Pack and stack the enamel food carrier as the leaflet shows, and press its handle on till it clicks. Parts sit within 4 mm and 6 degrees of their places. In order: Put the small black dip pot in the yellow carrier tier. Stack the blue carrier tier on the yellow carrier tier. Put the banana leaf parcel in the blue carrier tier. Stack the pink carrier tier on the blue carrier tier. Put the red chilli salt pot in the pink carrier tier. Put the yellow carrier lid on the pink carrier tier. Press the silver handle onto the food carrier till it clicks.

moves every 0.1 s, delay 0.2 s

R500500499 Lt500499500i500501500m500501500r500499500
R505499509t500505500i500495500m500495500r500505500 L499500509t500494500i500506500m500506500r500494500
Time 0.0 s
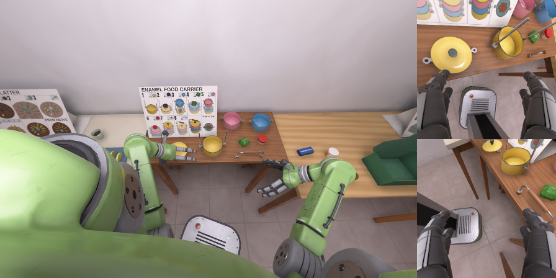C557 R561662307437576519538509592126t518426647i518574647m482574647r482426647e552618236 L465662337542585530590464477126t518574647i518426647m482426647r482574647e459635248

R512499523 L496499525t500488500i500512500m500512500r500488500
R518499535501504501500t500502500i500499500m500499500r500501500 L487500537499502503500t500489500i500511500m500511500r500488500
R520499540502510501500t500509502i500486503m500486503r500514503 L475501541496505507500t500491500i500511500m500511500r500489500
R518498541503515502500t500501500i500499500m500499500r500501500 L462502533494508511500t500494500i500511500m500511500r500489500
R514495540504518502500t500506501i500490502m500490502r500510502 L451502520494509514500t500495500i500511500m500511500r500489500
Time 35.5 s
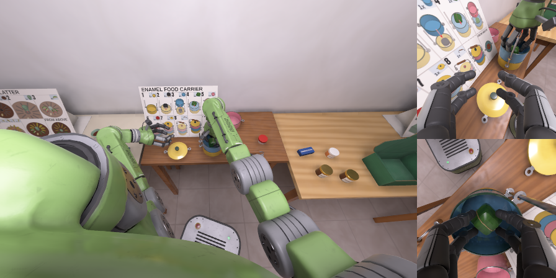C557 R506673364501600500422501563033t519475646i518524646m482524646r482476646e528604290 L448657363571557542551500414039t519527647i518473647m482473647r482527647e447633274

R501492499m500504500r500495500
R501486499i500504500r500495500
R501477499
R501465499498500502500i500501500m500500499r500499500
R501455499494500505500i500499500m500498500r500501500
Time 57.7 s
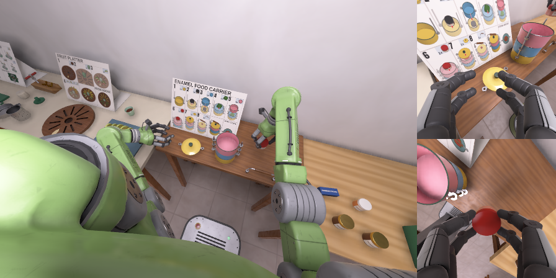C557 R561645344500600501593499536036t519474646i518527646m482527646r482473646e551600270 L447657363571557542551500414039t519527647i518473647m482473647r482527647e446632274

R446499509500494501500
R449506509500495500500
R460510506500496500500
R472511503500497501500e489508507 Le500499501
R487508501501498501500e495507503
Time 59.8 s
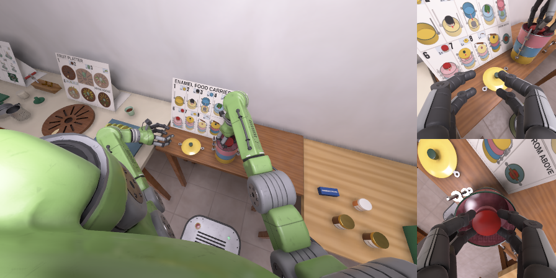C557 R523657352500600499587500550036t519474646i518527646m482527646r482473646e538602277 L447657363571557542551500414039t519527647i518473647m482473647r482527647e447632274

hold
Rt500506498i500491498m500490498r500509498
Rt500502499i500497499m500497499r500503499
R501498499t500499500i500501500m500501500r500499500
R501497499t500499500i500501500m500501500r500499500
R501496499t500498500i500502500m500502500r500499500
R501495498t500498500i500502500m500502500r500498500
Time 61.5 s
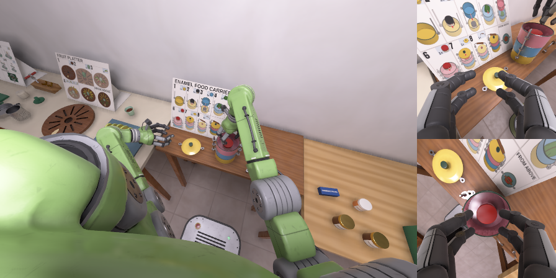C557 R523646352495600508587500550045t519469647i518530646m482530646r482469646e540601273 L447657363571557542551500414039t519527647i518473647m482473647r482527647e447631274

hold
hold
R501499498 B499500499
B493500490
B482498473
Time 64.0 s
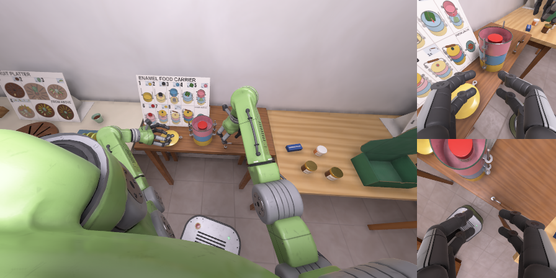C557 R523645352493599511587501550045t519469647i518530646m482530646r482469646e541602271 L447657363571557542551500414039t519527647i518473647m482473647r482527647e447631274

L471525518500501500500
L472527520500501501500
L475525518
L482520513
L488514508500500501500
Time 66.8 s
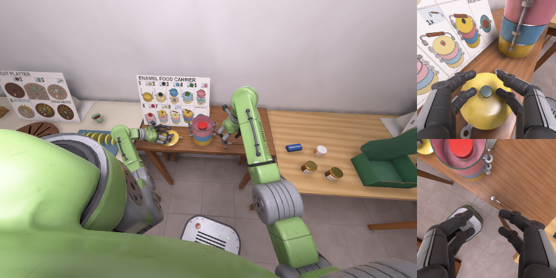C557 R523645352493599512587501550045t519469647i518530646m482530646r482469646e541602271 L441682382572557540548500412033t519523647i518474647m482474647r482526647e436632293

Li500506500m500505501r500495501
Li500507499m500506500r500495500
Li500507500m500507500r500494500
Li500507499m500507499r500493499
Lm500508498r500493499
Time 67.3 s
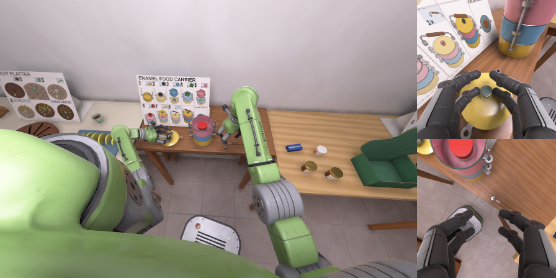C557 R523645352493599511587501550045t519469647i518530646m482530646r482469646e541602271 L441682382572557540548500412013t519512647i518483647m482481649r482519648e436632292

Lr500492498
hold
hold
L502485500
L505470502
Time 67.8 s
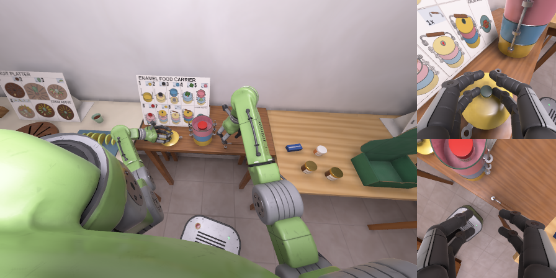C557 R523645352493599511587501550045t519469647i518530646m482530646r482469646e541602271 L441682382572557540548500412008t519512647i518488647m482482649r482518649e436632293

L511458506
L517454509500501500500
L521453513
L523454515500502500500
L525456515
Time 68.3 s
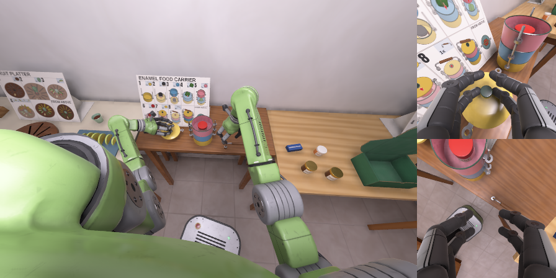C557 R523645352493599511587501550045t519469647i518530646m482530646r482469646e541602271 L446665386571558540548501412008t519512647i518488647m482482649r482518649e438629292

L526456516
L526460515500501499500
L524462515
L520469512
L514477508
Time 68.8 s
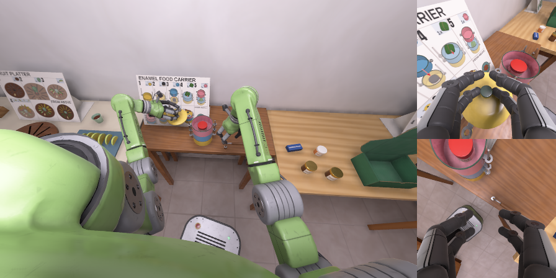C557 R523645352493599511587501550045t519469647i518530646m482530646r482469646e541602270 L459644394572558538546500411008t519512647i518488647m482482649r482518649e440623298

L508488503
L503495500
hold
hold
hold
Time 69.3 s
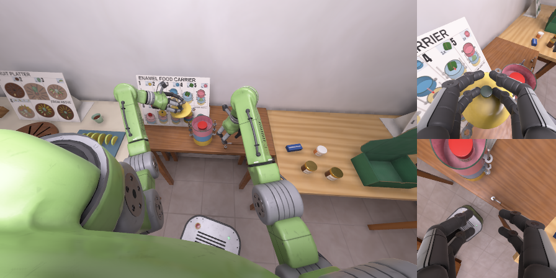C557 R523645352493599511587501550045t519469647i518530646m482530646r482469646e541602270 L464636397572558538546500411008t519512647i518488647m482482649r482518649e441620302

L514499492501501500500e506507495
L527499485e512510487
R501499498 L536499480500501501500e516511481
L539497479e516508481
L540498478e516509480
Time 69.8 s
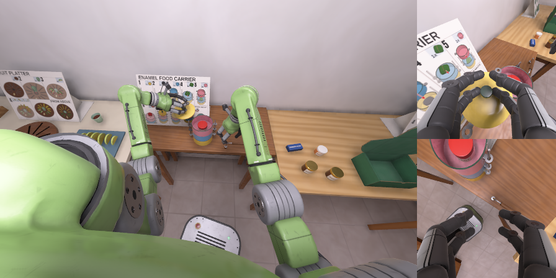C557 R523645352493599511587501550045t519469647i518530646m482530646r482469646e541602270 L470636393573557538546501411008t519512647i518488647m482482649r482518649e444621299

L539499478e514508481
L535501481499501501500e512507483
L529504485e509506487
L517509491
L506513495
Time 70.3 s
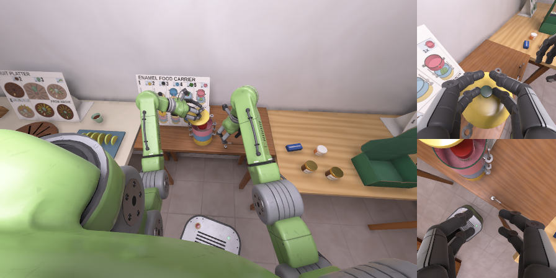C557 R523645352493599511587501550045t519469647i518530646m482530646r482469646e540602271 L488636384572559537545501411008t519512647i518488647m482482649r482518649e451626289

L501513498
L500512499
L500512499
L500512498
L500508498
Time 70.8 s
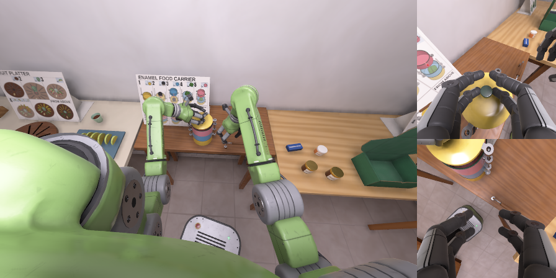C557 R523644352493599511587501550045t519469647i518530646m482530646r482469646e540601271 L492642382572559536545501410008t519512647i518488647m482482649r482518649e453628286

hold
hold
Lm500505499r500494499
Lm500502500r500498500
L501499499t500501500i500499500m500499500r500501500
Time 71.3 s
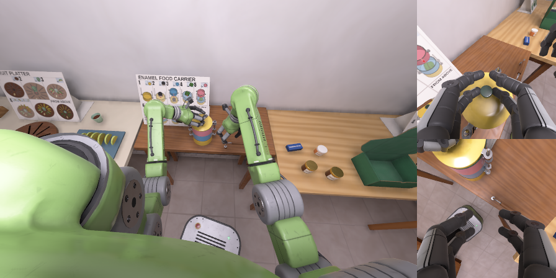C557 R523644352493599512587501550045t519469647i518530646m482530646r482469646e540601271 L492645382572559536545501411008t519512647i518488647m482482649r482518649e453629285

Lt500502500i500498500
Lt500503500i500497500m500498499r500502499
Lt500503500i500497500m500498499r500503499
Lt500505500i500494500m500495499r500505499
Lt500510500i500490500m500493499r500507499
Lt500514500i500486500m500490499r500509499
Lm500493499
Lm500496499r500503499
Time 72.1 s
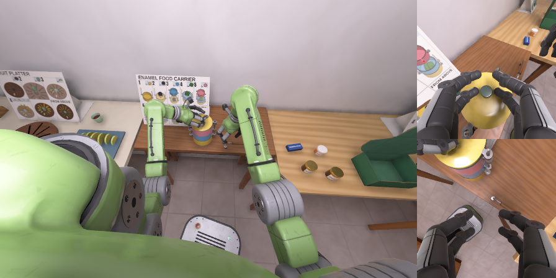C557 R523644352493599511587501550045t519469647i518530646m482530646r482469646e540601271 L492645382572559536545501410022t519519647i518481647m482477648r482524648e453629285

hold
L499498498
L490491493
L481483488
L479480487
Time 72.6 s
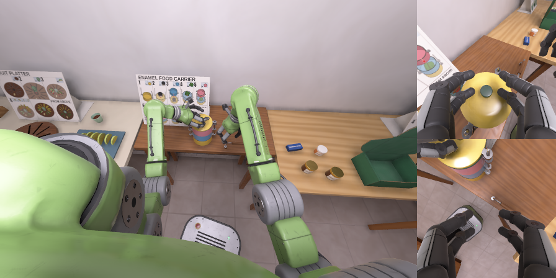C557 R523644352493599511587501550045t519469647i518530646m482530646r482469646e540601271 L491645382572559536545501410043t519530647i518471647m482470647r482529647e453629285

L482484489
L490491493
L497496497
hold
hold
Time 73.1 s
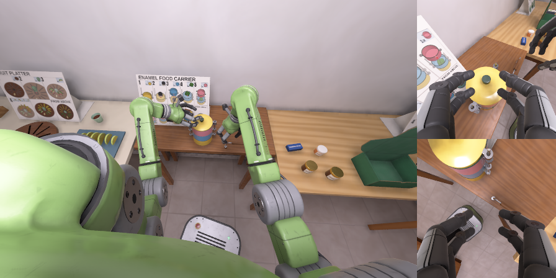C557 R523644352493599512587501550045t519469647i518530646m482530646r482469646e541601271 L483638378572559537545501411044t519530647i518470647m482470647r482529647e451627283

R504500498502496497500t499503500i500498500m500498500r500502500 L488494499501497500500
R507501497503492493500t499502500i500497500m500497500r500503500 L474490499501493500500
R509504495505489490500t500506499i500492499m500492499r500508499 L461490500500491499500
R510507495506487489500t500501500i500500501m500500501r500500501 L455495502500489499500
R511510496507486489500t500504499i500495499m500495499r500505499 L452502504500488499500
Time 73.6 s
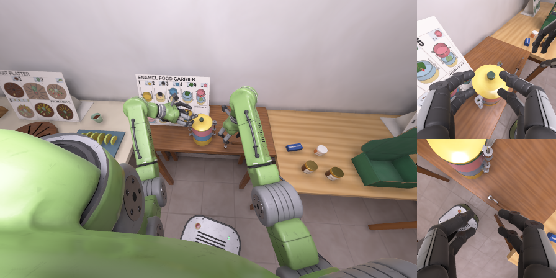C557 R525645352498599514583494556041t518471646i518528646m482528646r482471646e540602270 L476635378570559541550501413044t519530647i518471647m482470647r482529647e450626282

R511512497508487489500t500499500i500501500m500501500r500499500 L453509506500488500500
R511512497509487489500i500501500m500501500 L454514508500488500500
R511513496509486490500t500499501 L456516508501488500500
R510513496509486490500 L457514507501489500500
R510512496510486491500 L460513506500490500500
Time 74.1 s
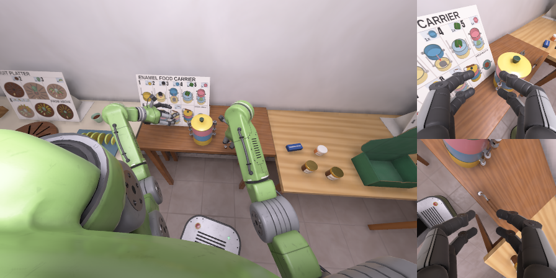C557 R531650351512595528564471571037t518473646i518526646m482526646r482474646e540612262 L451639382561558554567500425044t519530647i518470647m482470647r482529647e446626282

R510512496510486492500 L467507505500491501500
R510513496511486492500 L477504503500493501500
R510514496511486493500 L489500500
R509514496511486493500 L497500499
R509514496512486494500
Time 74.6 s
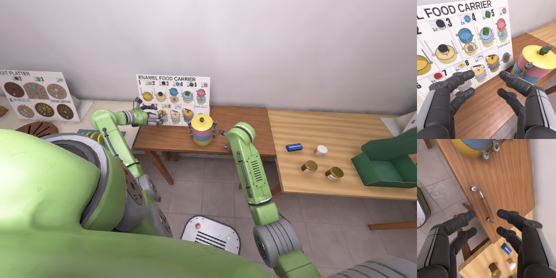C557 R536657350517586548538450577037t518473647i518527646m482527646r482473646e543622249 L434644386553557563577500436044t519530647i518470647m482470647r482529647e442627284

R508514496512486495500 L501499499
R507514496512487496500
R506513497512487496500
R505511498510490497500
R503508498507492498500
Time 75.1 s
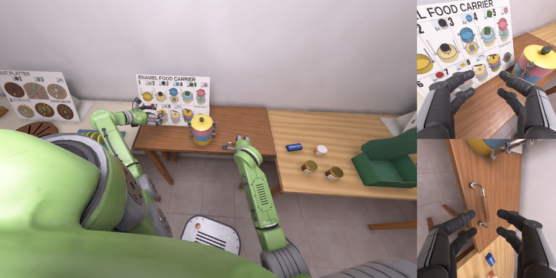C557 R539663350511575566516434573037t518473647i518527646m482527646r482473646e547630234 L433644386552557563577500436044t519530647i518470647m482470647r482529647e441627284

R501503499504496499500
hold
hold
hold
R502508507
R503517517500499500500
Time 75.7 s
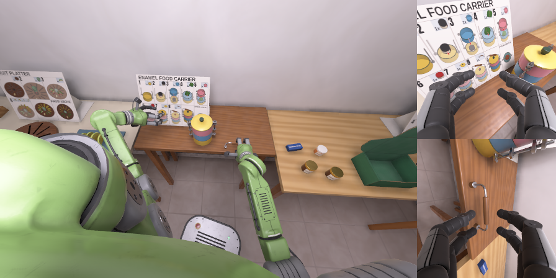C557 R540667350506567574505426567037t518473647i518527646m482527646r482473646e548632227 L433644386552558563577500436044t519530647i518470647m482470647r482529647e441627284

R503520521
R503518519
R502515516
R501512513
R501507506
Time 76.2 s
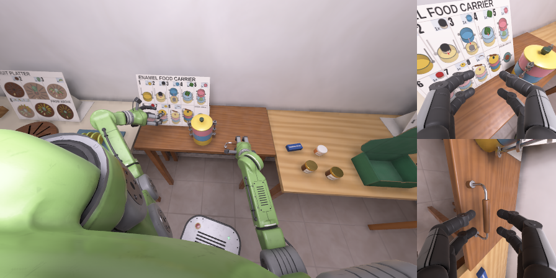C557 R541673356505567574505426567037t518473647i518527646m482527646r482473646e547633234 L433644386552558563577500436044t519530647i518470647m482470647r482529647e441627284

hold
R501499499
hold
Rt500503500i500498500m500498500r500502501
Rt500505500i500495500m500495500r500504501
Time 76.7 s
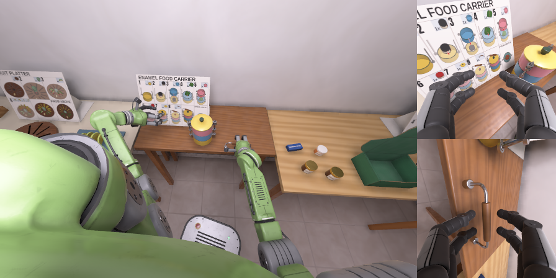C557 R541678361505567574505426567037t518473647i518527646m482527646r482473646e547634238 L433644386552558563577500436044t519530647i518470647m482470647r482529647e441627284

Rt500505500
Rt500505500i500495500m500495500r500506500
Rt500505500i500495500m500495500r500506500
Rt500505500i500495500m500495500r500506500
Rt500505500i500495500m500495500r500506500
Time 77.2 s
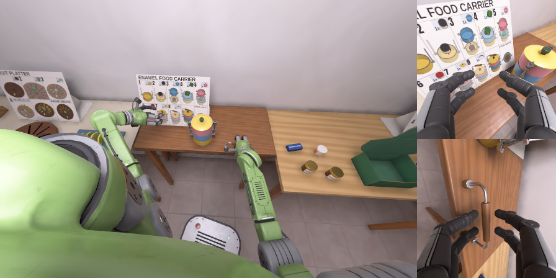C557 R541677361505567574505426567027t518479647i518522646m482522646r482478647e547634238 L433644386552558563577500436044t519530647i518470647m482470647r482529647e441627284

Rt500505500i500495500m500495500r500506500
Rt500505500i500495500m500495500r500506500
Rt500503500i500495500m500495500r500506500
Rt500503499i500496499m500496499r500505498
Rt500508496i500489495m500489495r500512494
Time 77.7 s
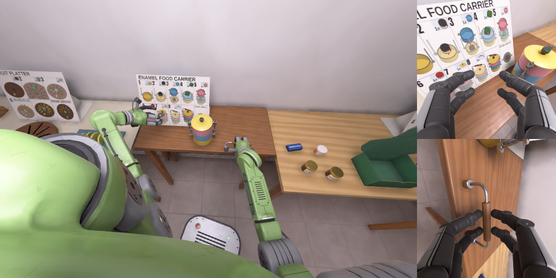C557 R541677361505567574505426567013t518486647i518516647m482516647r482486647e547634238 L433644386552558563577500436044t519530647i518470647m482470647r482529647e441627284

Rt500513493i500482491m500482491r500518490
Rt500514493i500480490m500480490r500520490
R500497499t500513494i500481491m500481491
R500484499
R498469499500499500500
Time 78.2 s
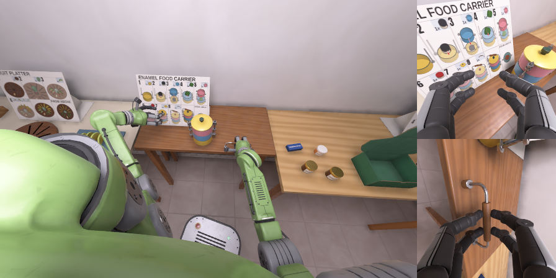C557 R541678361505567574505426567010t518488646i518514646m482514646r482488646e547634238 L433644386552558563577500436044t519530647i518470647m482470647r482529647e441627284

R493456501
R488451502500498500500
R483449505
R478450506500498501500
R473453507500498501500
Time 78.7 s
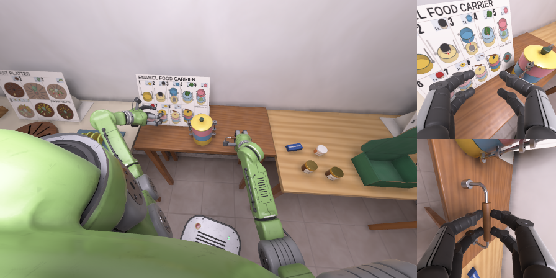C557 R539662362504567574504426567010t518488646i518514646m482514646r482488646e546631240 L433644386552558563577500436044t519530647i518470647m482470647r482529647e441627284

R470456508500498500500
R466459509500498500500
R463463509500498500500
R460471510
R460479510500498500500
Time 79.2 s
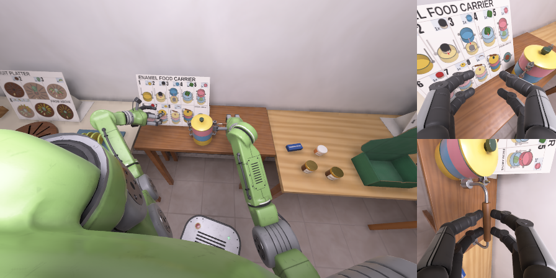C557 R524638366502567574502426567010t518488646i518514646m482514646r482488646e542624250 L433644386552558563577500436044t519530647i518470647m482470647r482529647e441627284

R466490509
R475499506
R487502502501499501500
hold
hold
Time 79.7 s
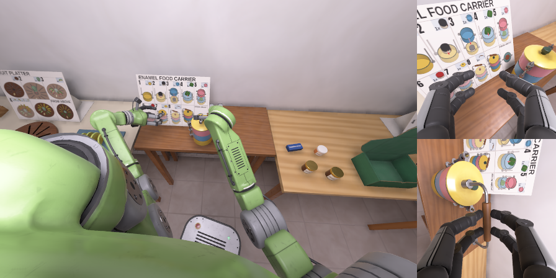C557 R506630372501567574500426567010t518488646i518514646m482514646r482488646e535618260 L434644386552558563577500436044t519530647i518470647m482470647r482529647e442627283

hold
hold
hold
R489500505501500500500
R477501511502501499500
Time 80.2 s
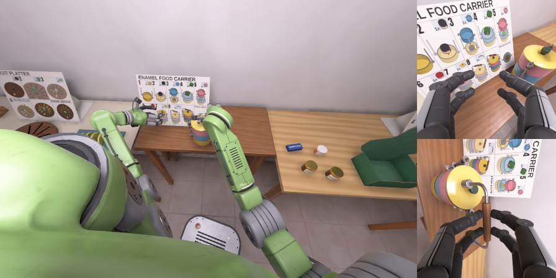C557 R505630372499567574500426567010t518488646i518514646m482514646r482488646e534618260 L433644386552558563577500436044t519530647i518470647m482470647r482529647e441627284

R469500514503501499500
R469501514504500500500
R477506510503500500500
R488511504
R497512500i500481491r500518492 L501498498501500500500
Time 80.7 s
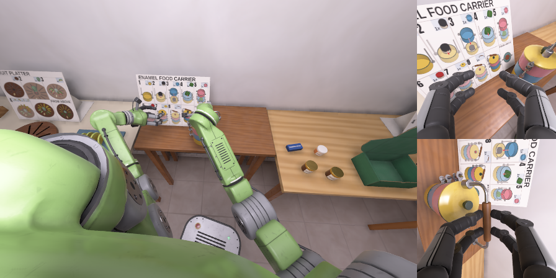C557 R494631378501564577500423564010t518488646i518514646m482514646r482488646e528616266 L433644386552558563577500436044t519530647i518470647m482470647r482529647e441627283

R501511498
R502511498 L501499498
R500510498
R500506499
hold
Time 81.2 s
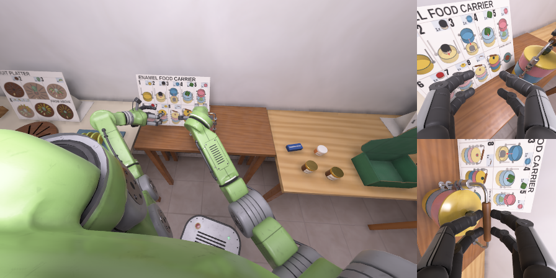C557 R491637380501563577500423563010t518488646i518514646m482514646r482488646e527618266 L433644386552557563577501436044t519530647i518470647m482470647r482529647e441627283

hold
hold
hold
R501500498 L501499499
R502500498
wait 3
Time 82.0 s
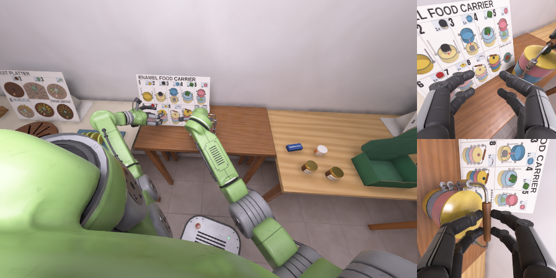C557 R491639380501563577500423563010t518488646i518514646m482514646r482488646e527618266 L434644386552557563577500436044t519530647i518470647m482470647r482529647e442627283

R501499498t500506497i500490496m500490496r500510496
R501499497t500499500i500499500m500499500r500501500
R501498495i500501500m500501500r500499500
R501497492t500499500i500501500m500501500r500498500
R501498492t500498500i500501500m500501500r500498500
R501501493t500497500i500501499m500502499r500497500
R501506495t500492500i500507499m500507499r500492500
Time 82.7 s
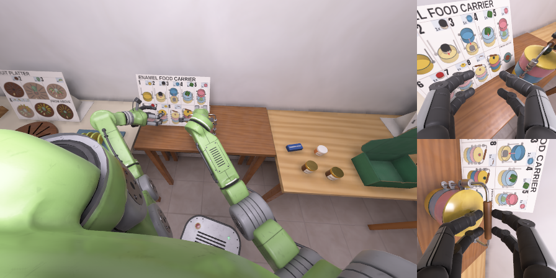C557 R491638378501563577500423563015t518486646i518517647m482517647r482486646e528619265 L434644386552557563577500436044t519530647i518470647m482470647r482529647e442627283

R501509497i500508499m500508499
R501510498i500506500m500506500r500494500
R501510498t500498500i500503500m500503500
R501510498
R501511499i500498500
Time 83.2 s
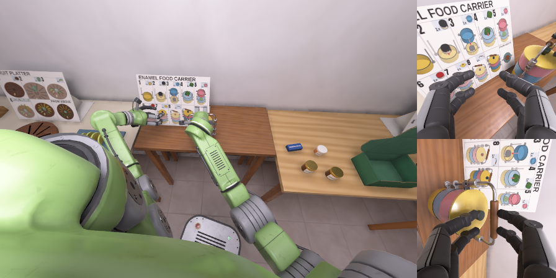C557 R491641377501563578500422563033t518478646i518528646m482527646r482478647e528620264 L434644386552557563577501436044t519530647i518470647m482470647r482529647e441627284

R501511500499500500500i500495500m500496500
R501512500i500493500m500494500
R501512500i500491500m500492500
R502512499i500489500m500490500
Ri500488500m500488500
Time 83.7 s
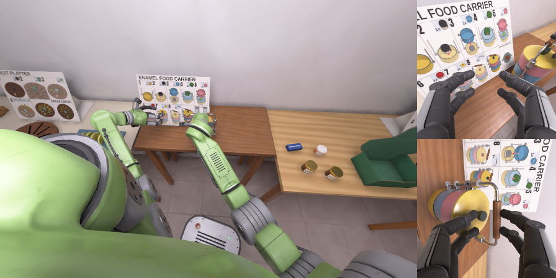C556 R491642377501561579500421561038t518478646i518532647m482532646r482477647e529621263 L434644387552557564577501436044t519530647i518470647m482470647r482529647e441627284

Ri500487499m500487500
Ri500485498m500485499
R501513501i500484498m500484498
R501512501t500495500i500489498m500489498r500495500
R502507502t500492500i500492498m500492498r500493500
R502500503i500493498
R501494505m500494499
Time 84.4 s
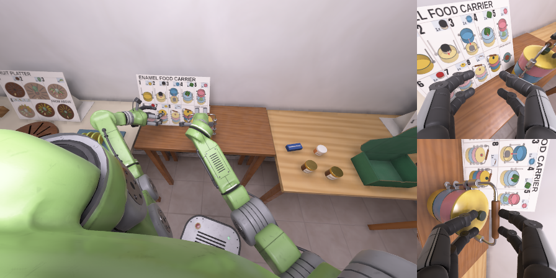C556 R491642377501561580501420561037t518476646i518529647m482529647r482476647e529621263 L433644387552557564577501436044t519530647i518470647m482470647r482529647e441627285

R501490505i500496499m500496499
R501491508i500499500m500499500
R501493512i500504501m500504501
R501496516i500505501m500506501
R500497518i500505501
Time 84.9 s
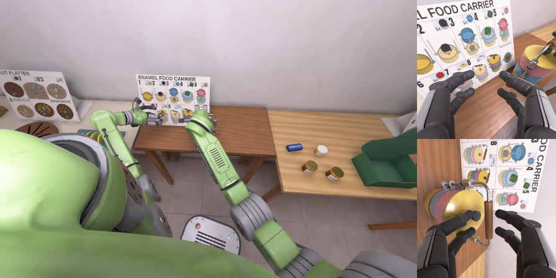C557 R491639379501563578500422563038t518470646i518524646m482524646r482470647e528619265 L434644386552557563577500436044t519530647i518470647m482470647r482529647e442627283

R500496512
R501495504i500502500
R501495499
hold
Rt500502500
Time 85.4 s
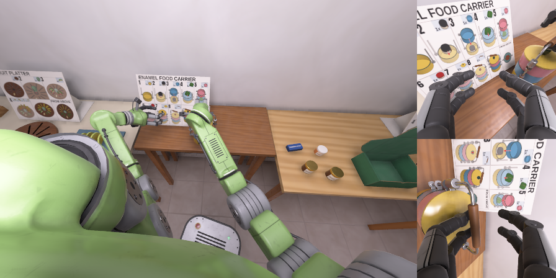C557 R491638386501563577500423563043t518470646i518529647m482529647r482470647e526615270 L434644386552557563577500436044t519530647i518470647m482470647r482529647e442627283

hold
R501499498t500503500
R501502498t500504500
R501506498
R501506497
R501504494t500501500
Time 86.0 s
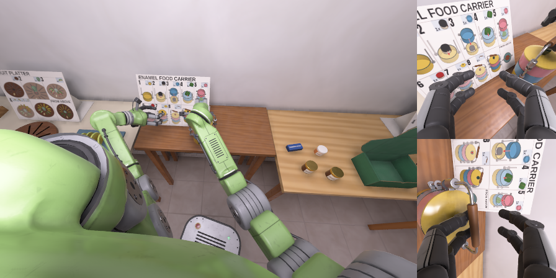C557 R491637386501563578500422563045t518469647i518530647m482529647r482470647e526616270 L434644386552557563577500436044t519530647i518470647m482470647r482529647e442627283

R501499484t500499500
R501494474
R501483466
R500472462t500499500
R500464463
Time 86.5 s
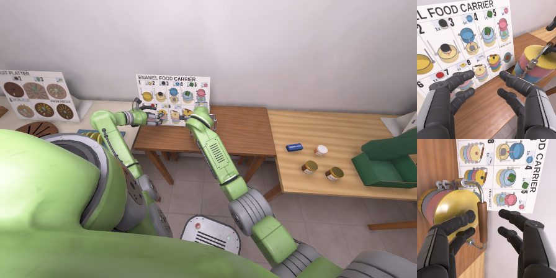C557 R491638380501563578500422563043t518471647i518530647m482529647r482470647e528618266 L434644386552557563577500436044t519530647i518470647m482470647r482529647e442627283

R499463468
R499468476
R500476483
R500487490
R500494495
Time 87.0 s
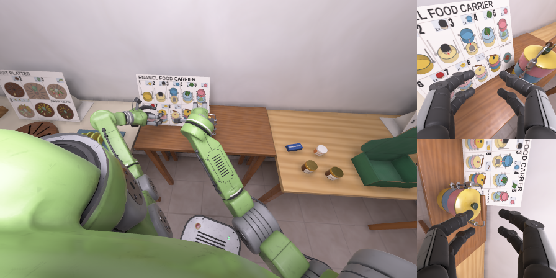C557 R491622364500563578500422563044t518470647i518530647m482529647r482470647e529617258 L433644386552557563577500436044t519530647i518470647m482470647r482529647e441627284

hold
hold
hold
hold
hold
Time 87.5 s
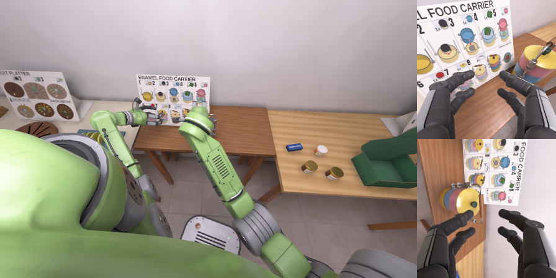C557 R490619362501563578500422563044t518470647i518530647m482529647r482470647e529616257 L434644386552557563577500436044t519530647i518470647m482470647r482529647e441627283

hold
hold
hold
hold
hold
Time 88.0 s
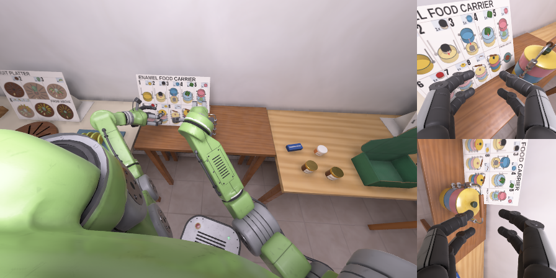C557 R490619362501563578500422563044t518470647i518530647m482529647r482470647e529616257 L434644386552557563577500436044t519530647i518470647m482470647r482529647e441627283

done
